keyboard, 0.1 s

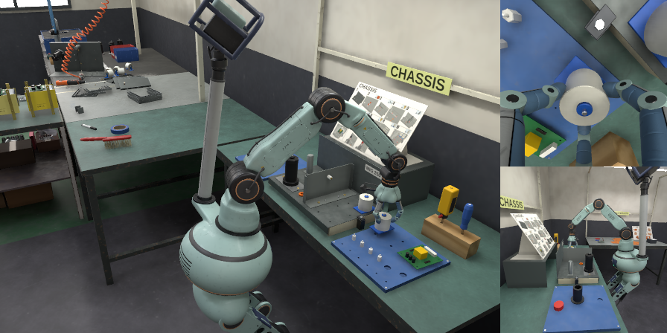R 521 893 1332, 1 100 0, 78 0 63, 48, tips 0 -31 145, 28 17 146, -27 16 146. Base. Camera 961, 0 45 89, 100 0 0

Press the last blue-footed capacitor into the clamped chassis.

> a3 r17 w8 x15
